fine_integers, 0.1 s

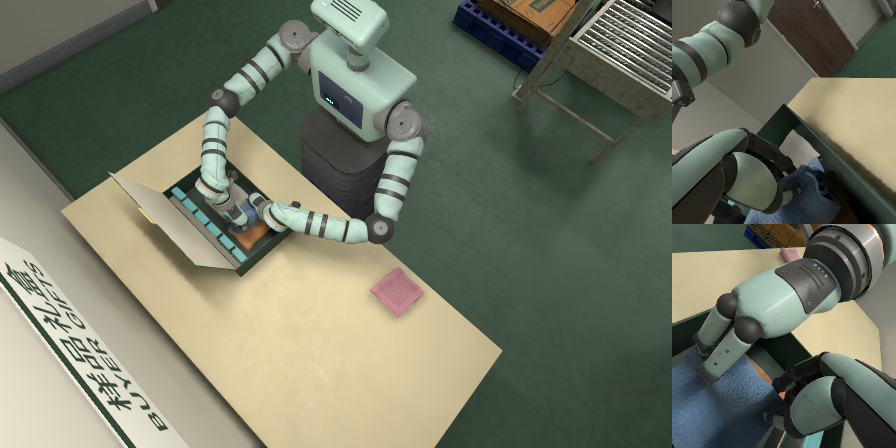R 565 6 102, 0 -22 -98, 0 98 -22, 5, tips 16 30 104, 24 47 104, 4 48 105. L 487 5 102, 0 -22 -98, 0 98 -22, 3, tips 14 -33 103, 20 -49 105, 3 -50 105. Base. Camera 779 524 1257, -34 -23 -91, -69 72 7
56474,592,10216,13,-31212,3471,495,1634,3024,10429,2411,4713,10428,406,4845,10510,48749,500,10221,20,31214,-3465,326,1369,-3344,10342,1988,-4858,10527,330,-5001,10522,0,0,0

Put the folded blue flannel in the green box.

56474,1329,9454,8,-31236,3527,0,1633,5800,9118,1680,3278,9740,413,4011,10149,48762,1342,9455,29,31188,-3578,0,1603,-5766,9139,1643,-3082,9679,383,-4026,10042,5,-7,-1
